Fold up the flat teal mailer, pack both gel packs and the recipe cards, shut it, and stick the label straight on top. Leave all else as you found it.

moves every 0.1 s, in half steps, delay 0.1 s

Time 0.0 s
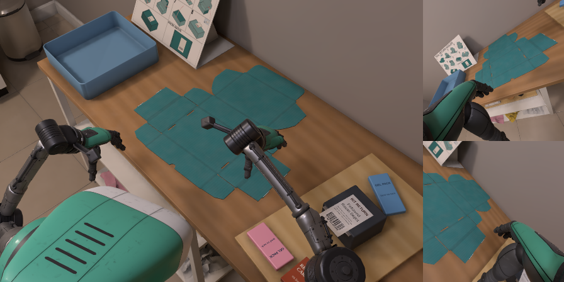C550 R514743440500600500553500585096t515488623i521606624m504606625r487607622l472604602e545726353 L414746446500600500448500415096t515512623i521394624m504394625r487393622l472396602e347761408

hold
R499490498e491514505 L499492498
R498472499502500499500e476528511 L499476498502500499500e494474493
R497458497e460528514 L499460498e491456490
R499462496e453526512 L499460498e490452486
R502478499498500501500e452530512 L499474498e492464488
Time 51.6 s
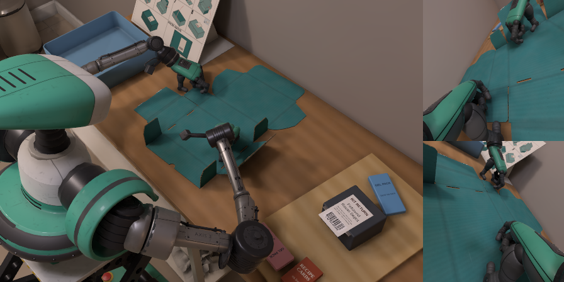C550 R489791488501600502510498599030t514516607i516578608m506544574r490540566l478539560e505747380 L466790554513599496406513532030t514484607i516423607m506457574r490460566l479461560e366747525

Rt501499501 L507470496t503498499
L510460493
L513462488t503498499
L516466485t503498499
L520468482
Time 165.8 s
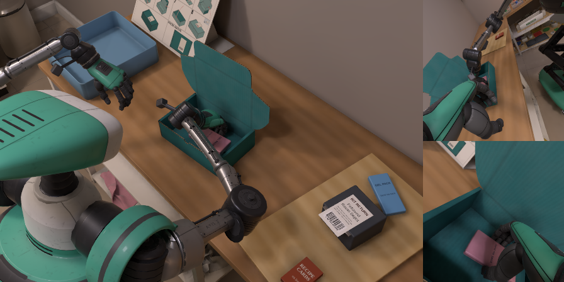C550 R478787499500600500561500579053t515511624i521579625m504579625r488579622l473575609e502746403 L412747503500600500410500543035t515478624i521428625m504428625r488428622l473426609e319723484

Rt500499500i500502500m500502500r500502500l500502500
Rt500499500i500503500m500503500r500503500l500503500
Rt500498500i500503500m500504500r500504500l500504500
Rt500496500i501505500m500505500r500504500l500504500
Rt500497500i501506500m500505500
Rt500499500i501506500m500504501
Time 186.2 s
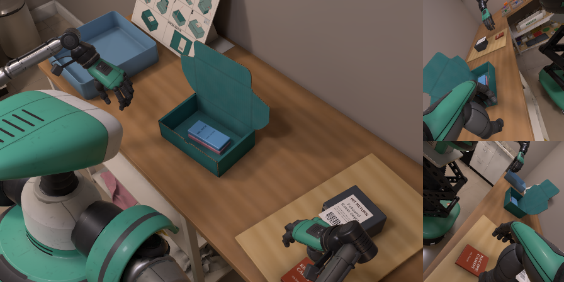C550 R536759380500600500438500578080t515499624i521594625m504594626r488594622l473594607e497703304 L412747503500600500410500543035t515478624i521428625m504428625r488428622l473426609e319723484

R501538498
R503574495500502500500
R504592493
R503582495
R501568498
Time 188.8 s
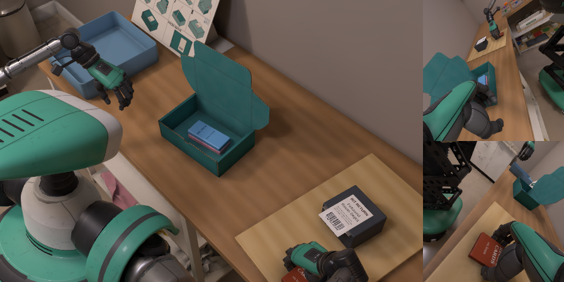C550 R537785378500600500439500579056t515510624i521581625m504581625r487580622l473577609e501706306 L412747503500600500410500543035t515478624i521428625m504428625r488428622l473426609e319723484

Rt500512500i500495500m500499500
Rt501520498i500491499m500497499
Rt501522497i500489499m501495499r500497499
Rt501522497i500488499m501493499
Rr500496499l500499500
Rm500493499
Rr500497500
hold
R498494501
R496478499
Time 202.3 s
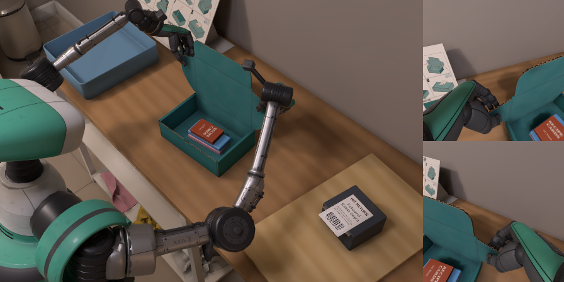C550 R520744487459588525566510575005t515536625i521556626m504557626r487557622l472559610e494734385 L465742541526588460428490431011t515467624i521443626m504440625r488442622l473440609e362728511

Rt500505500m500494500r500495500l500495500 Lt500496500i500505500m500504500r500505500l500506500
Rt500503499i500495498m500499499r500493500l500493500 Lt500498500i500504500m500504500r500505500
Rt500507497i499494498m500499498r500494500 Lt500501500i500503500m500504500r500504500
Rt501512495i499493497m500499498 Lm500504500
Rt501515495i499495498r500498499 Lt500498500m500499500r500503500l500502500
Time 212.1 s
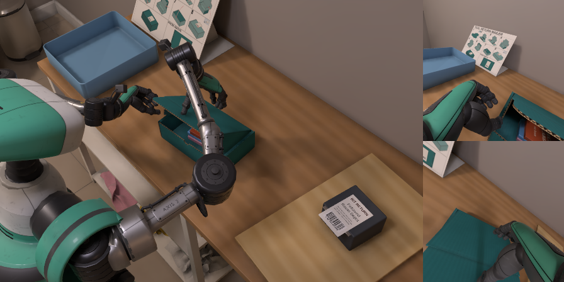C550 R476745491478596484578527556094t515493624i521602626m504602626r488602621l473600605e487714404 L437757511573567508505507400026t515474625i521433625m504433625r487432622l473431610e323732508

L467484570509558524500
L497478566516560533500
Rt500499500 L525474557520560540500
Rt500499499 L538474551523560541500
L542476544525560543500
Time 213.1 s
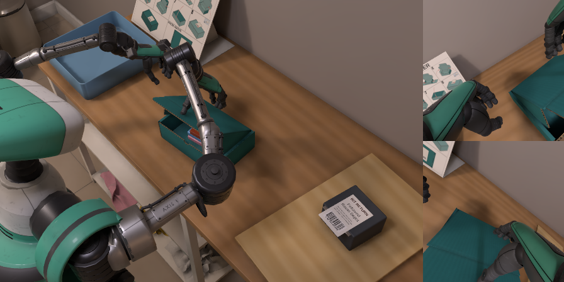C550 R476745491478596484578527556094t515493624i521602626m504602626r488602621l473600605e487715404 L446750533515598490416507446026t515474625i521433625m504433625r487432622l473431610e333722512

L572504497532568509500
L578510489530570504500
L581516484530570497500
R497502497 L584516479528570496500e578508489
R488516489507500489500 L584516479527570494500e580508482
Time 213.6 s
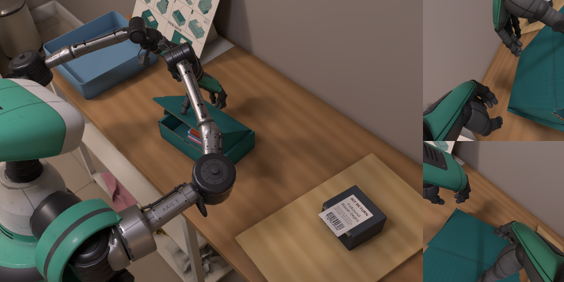C550 R476745491478596484578527556094t515493624i521602626m504602626r488602621l473600605e487715404 L467753532509599512401507510026t515474625i521433625m504433625r487432622l473431610e359723512

R479530477515500479500 L584518479527570494500e589506476
R475542472521500473500 L582528474524568495500
R475546472521500471500 L577538471520560496500
R477548478521500471500t500500499 L561550467509542502500
R478550482521500473500e509516481 L542558467497522505500
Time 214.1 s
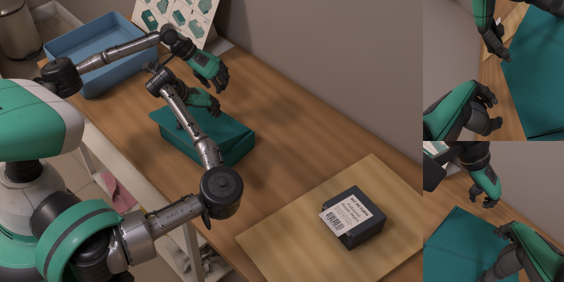C550 R471755486500600499581501559095t515492624i521602626m504602626r488602621l473600605e491720397 L487761525520596521420504560026t515474625i521433625m504433625r487432622l473431610e383725503

R482552482521500473500 L526560469492508507500
R483550484521500471500t500501500 L519554472490502507500
R480542483520500469500 L515546475492500507500
R478528482522500470500t500501501 L515538479492500507500
R483514486515500481500 L507524488
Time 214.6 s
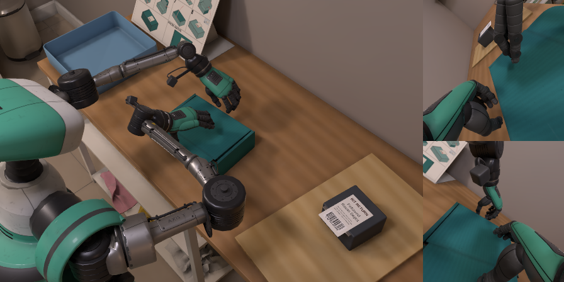C550 R467765482524595518577470556093t515493624i521602626m504602626r488602621l473600605e492724395 L492774518514598512422504562026t515474625i521433625m504433625r487432622l473431610e393729496

R494506493506500492500 L503508495
hold
Rt499497500
hold
Rt499496499
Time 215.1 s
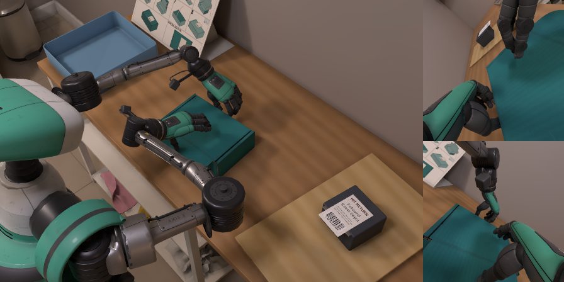C550 R466766482527594521576466555093t515493625i521602626m504602626r488602621l473600605e492725395 L492775518514598511422504562026t515474625i521433625m504433625r487432622l473431610e393729495

hold
R500504500501500498500
R496516495505500490500 L497500497500498500500
R493528492511500480500e496508507 L494500493
R491536492515500475500e491512513
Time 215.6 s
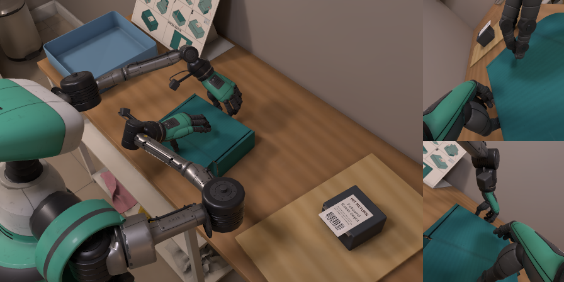C550 R466767481530592523575462554095t515492624i521602626m504602626r488602621l473600605e492725395 L492775517514598512421504562026t515474625i521433625m504433625r487432622l473431610e393729495

R497538497519500472500e490516515
R499544498521500471500e487524519
R502544499521500471500e485526521
R500542500519500473500t501502500e483526522 L501500502
R498540501516500476500e483524522
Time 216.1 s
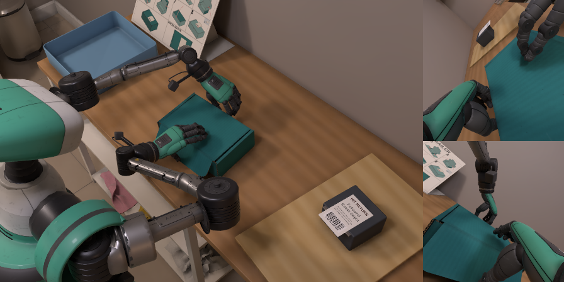C550 R464775480550577539562436546096t512490623i521602626m504602626r488602621l473600605e489730399 L491775517514598512421504562026t514474625i521433625m504433625r487432622l473431610e391730497

R502530501510502485500t504503501
R505510503t503505502 Lt501500500
Rt503505502i500499500
Rt503505502
Rt502506502i500502500m500501500r500498500l499500500 Li501500501
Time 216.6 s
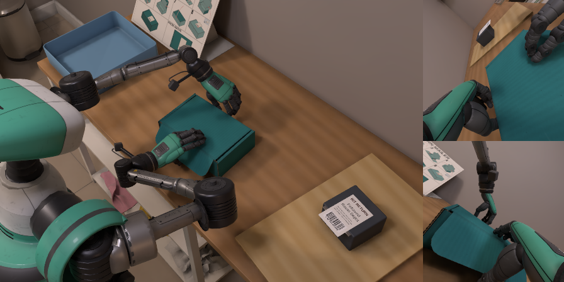C550 R464778480555572542558431543096t515489623i521601626m504602626r488602621l473600605e487732401 L491775517513598512421503561026t514473625i520433625m504433625r487432622l473431610e391730497

R506494507498502501500t500509502i500501500m500499500r500496500l500499501 Lt502501500
R511482509495502506500t500514503i500498501m500498500 Lt502501499
R516470512494502508500t500521503i500491502m500495500 Li501501500
R519466515491502511500t501520503r500497501
R522468518489502514500t502515503i500496501 Lt503500500i502501499
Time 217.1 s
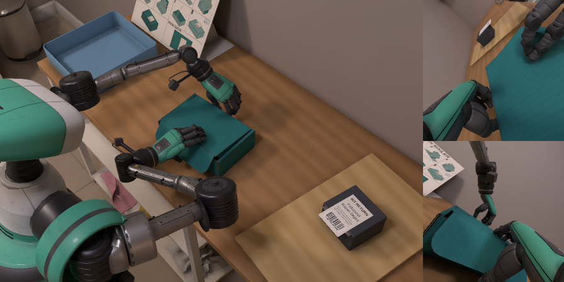C550 R465774481552576539561435545091t513494624i521599626m504601625r488599621l473598605e489730400 L491775518513598512421503561026t514474624i520432626m504433625r487432622l473431610e392730496

R527472521488502516500t502509502i500499500m501500500r500499500
R530476522486502517500t503507502i500503499e511476486 Lt503501501
R530476524486502517500t504508502i500504499m500502500e509474489 Lt503501501
R530476524487502519500t503507502i500504499 Lt503501501
R528478523485502521500t502507502
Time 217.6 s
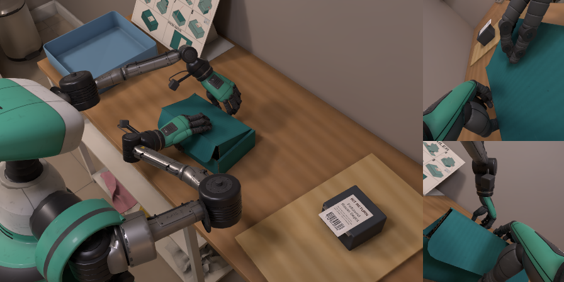C550 R469768485544584532567446550096t514490624i521601626m504602625r488600621l473598605e490725397 L491775518513598512421503561026t515474624i521433625m504433625r487432622l473431610e392730496

R530480524485500521500t501506502i500501500 L498498494500502500500
R531486526483500522500i500499501 Lt503500500
R525490522485502519500t501508502i500498501m500498501
R514494512491502513500t500510502i500497501 Lt502500500
hold
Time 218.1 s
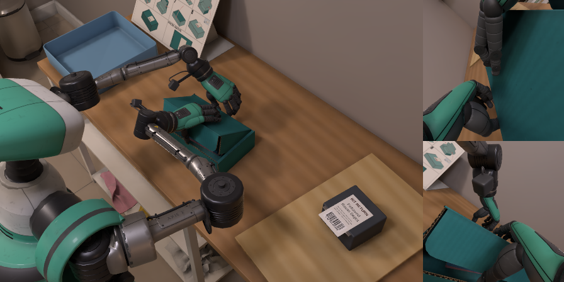C550 R474765490530593521575463555093t515493625i521601626m504602626r488600621l473598605e491723396 L491775517513598512421503561026t517474624i522433625m504433625r487432622l473431610e392730496

Rm500498500r500496501 Lt501499500i500499500
Rt500505501 Lt500499500
L498494499t499497500i500502500m500503500r500503500l500503500
Rr500497501 L492468515507500494500t499495500i500504500m500505500r500505500l500505500
Rt500504501 L482438532514500490500t499495500m500505500r500505500l500505500
Rt500503501i500501500m500499500 L473418543515500487500t499495500i499505500m500504500r500504500l500504500e453472537
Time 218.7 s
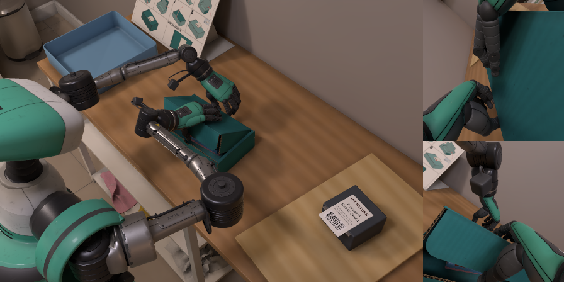C550 R474765490530593522575463555091t515495625i521601626m504602625r488600621l473598605e491723396 L491773518514598513421503561022t516472624i522434625m504435626r487435622l473433610e390729497

Rt500502501r500498501 L467418537511502488500t500496499i499502500m500502499e450472536
Rr500497501 L452424512502502493500t501485495i499508498m500505498e436480538
Rt501506501i500499500 L433434486493502496500t500499500i500501500m500501500
L420440470485502500500t501492498i500504499m500502500
L417448460482504501500t499507502i501498501m500498501
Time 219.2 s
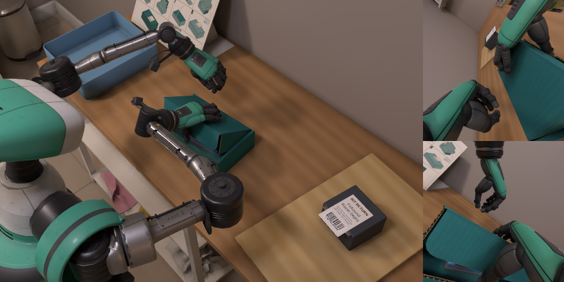C550 R474764490529593522575464555093t515493625i521600626m504602625r488600621l473598605e491723396 L481754523522596519422506562003t516460622i520442624m504441624r487439622l473437610e375725507

R502502499t500506501m500497500 L422462456480504504500
Rr500499500 L433480457482502503500t499506502i500498501
Rt500505501m500498500 L450506465t500503501e448508509
Rt500503501i500502500m500500501 L467526472
R502500499500500500500t500502500i500503499 L482532480
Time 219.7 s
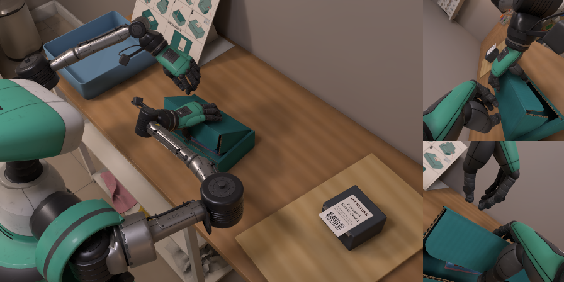C550 R474764490530593522575463555090t515495625i521599626m504601625r488600621l473598605e491723396 L463746513522597506423513562012t515467624i521440625m504440625r487439622l473437610e358726512

R502498499502500499500t500501500 L488526487
R502498499503500497500t500502500m500499500r500497501 L490520488
R502496501t500503501r500498501 L491520490
R501494502503502497500t500504501r500499500 L490524488
R501490502503502497500t500504501 L490526488
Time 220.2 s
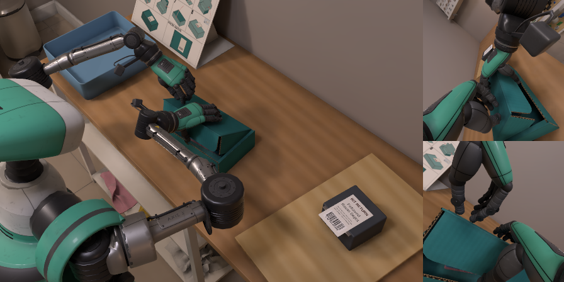C550 R474765490531592523574461555096t515491624i521602625m504601626r488599622l473598605e491723396 L460752510522597506423514562012t514466624i520439625m504440625r487439622l473437610e353729512

R501492502503500497500t501502501i500499500r500503500l499503499 L491526490i501500500
R501492502503500497500e501490502 L491526490
R500494500503500497500t502504501l500502499
Rt502506502 L497508497t501501501
Rt502508502 Lt502501501
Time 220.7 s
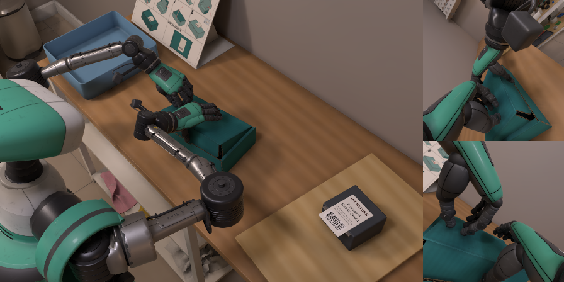C550 R474764490534591525573458554096t514488623i521601625m504601626r488602622l472600605e492722396 L458757508522597506423513562012t514466624i521440625m504440625r487439622l473437610e350731512

Rt502507502
R500500500t502508502 L500500500
Lt503502500
Rt503508502
hold
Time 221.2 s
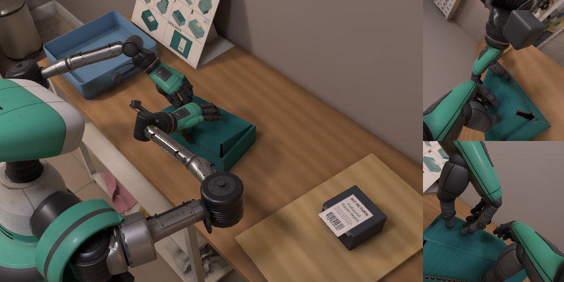C550 R474764490534591525573458554094t515492624i521601625m504601626r488602622l472601604e492722396 L457757508521598506423513562012t514466625i521440625m504440625r487439622l473437610e350731512

hold
R498494501501500498500 L497512497
R496492499 L494522495
R496492499501500498500 L494520495
hold
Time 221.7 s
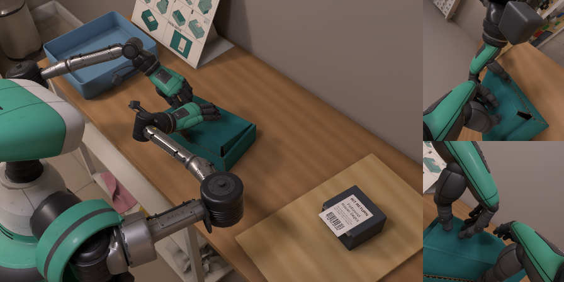C550 R474763489535590526572457554092t516494625i521601625m504601626r488602622l472601604e491722396 L457760507521598506423513562012t515467624i521440625m504440625r487439622l473437610e349732512

R501498502t501504501
hold
Rt501503501 L498504501498500499500t503501501
hold
hold
Rt501504501
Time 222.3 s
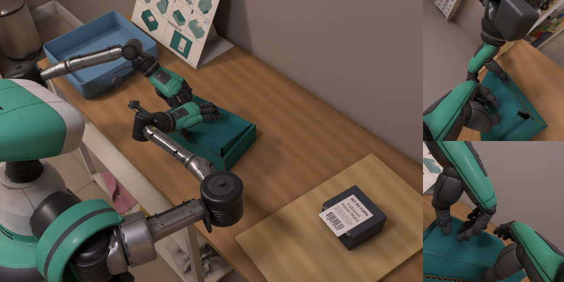C550 R474763490535590526572456554093t515493625i521601625m504601626r488602622l472601604e491722396 L457760507522597505423514562011t515466624i521440625m504440625r487439622l473437610e349732512

R494496495t500501500i500494500m500495500r500495500l500496502 L499508498
R485488484t500499500i500488500m500490500r500490500l500491504 L496518495
R482474474i500488500m500489500r500489500l500490504 L494526495t503502500
R486454467i500490500m500489500r500489500l500491503 L494528495
R500440458499498502500t500506501i500500501m500501500r500495500l500497501e514470469 L494526495
R511432447495496506500t500518502i500496501m500499500r500497500l500498501e522464448 L496526495
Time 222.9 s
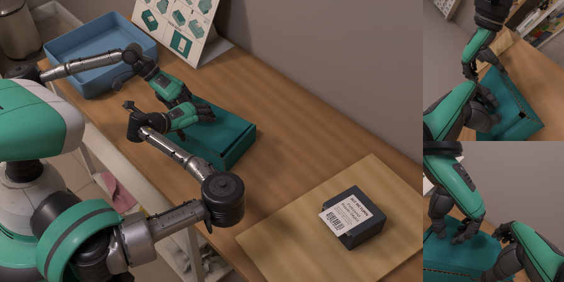C550 R471756484535590526572456553081t515492624i521587625m504588626r488588622l472590609e493719393 L456765506522597505423514562012t516466624i521440625m504440625r487439622l473437610e347734512

R526438432486488510500t500504500i500497500m500496500r500497500l500498500e529466416 L499524498t502502501
R540452415478480519500t500504499i500500499m500495500e532476382 L499524498
R550466402472474525500t500504498i500500499m500495499l500498500e526484357 L499516498
R553472399471470528500t500508499i500500499e512490352 L499518498
R554476401471470528500t500506501i500493500m500496500e498494361 Lt502503501
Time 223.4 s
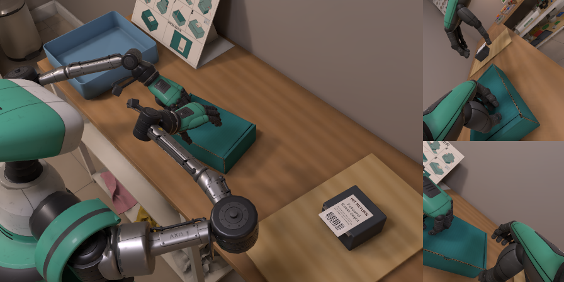C550 R478744464519597516568475569066t516505625i521586625m504585625r488585622l472587609e499713364 L455768506522597505423514562011t515466624i521440625m504440625r487439622l473437610e346735511

R554476402471470529500t500518499i500488499m500494499e488498374 Lt503504501
R544480422476476524500t500501500i500500501m500501500e485496408
R523488460i500504500
R508496491495496504500m500504501
hold
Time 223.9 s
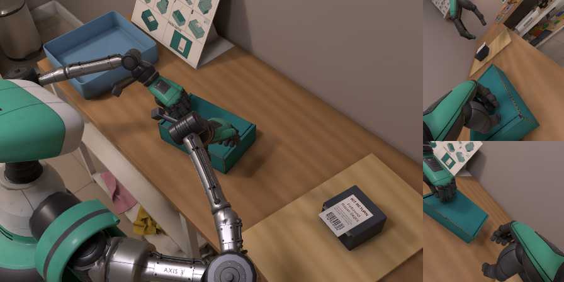C550 R487740445501600501556499583057t515511625i521583626m504584625r488585622l472587609e497712345 L455768506522597506423514562012t515466624i521440625m504440625r487439622l473437610e346735511

Lt503504502
hold
Lt503505502
R503502503
R505502503 Lt503505501
